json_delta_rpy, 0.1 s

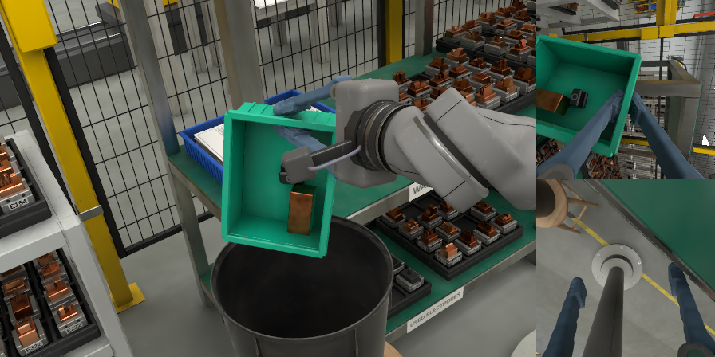R 416 0 1025, 0 0 -100, 38 -93 0, 124. L 516 467 917, 87 -43 -23, 9 -31 95, 4. Camera 215 961 1207, 48 -69 -54, -86 -50 -13

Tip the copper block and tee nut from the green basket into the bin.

{"left": {"position": {"x": -1.7, "y": 7.8, "z": -3.8}, "rotation": {"roll": -3.6, "pitch": -2.3, "yaw": 0.5}, "grip": 0.00}}
